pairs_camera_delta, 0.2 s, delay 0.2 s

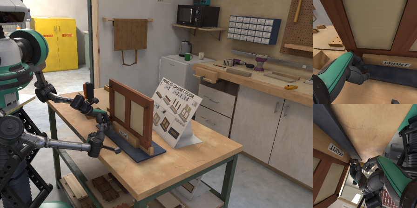R -281 129 1290, 1 -69 72, -34 68 65, 40, tips 15 20 124, 24 74 125, 6 74 126, -10 40 66, -21 39 60. L -278 133 1418, 38 91 15, -40 31 -86, 3, tips 15 -34 124, 15 -61 125, 7 -44 68, -10 -41 61, -21 -40 55. Base. Camera 700, 6 -93 -37

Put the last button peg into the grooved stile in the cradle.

R: position x=+0 y=+0 z=+0 grip=+1 thumb thumb_x=+0 thumb_y=+0 thumb_z=+0 index index_x=+0 index_y=+0 index_z=+0 middle middle_x=+0 middle_y=+1 middle_z=+0 ring ring_x=+0 ring_y=+0 ring_z=+0 little little_x=-1 little_y=+0 little_z=-1 | L: position x=-22 y=-7 z=+10 rotation rx=-1.0 ry=+16.4 rz=+6.1 grip=-3 thumb thumb_x=+0 thumb_y=-4 thumb_z=-1 index index_x=+0 index_y=+3 index_z=-1 middle middle_x=+0 middle_y=+0 middle_z=+0 ring ring_x=+0 ring_y=+0 ring_z=+0 little little_x=+0 little_y=+0 little_z=+0 | base forward=+0 left=+0 turn_left=+0.0
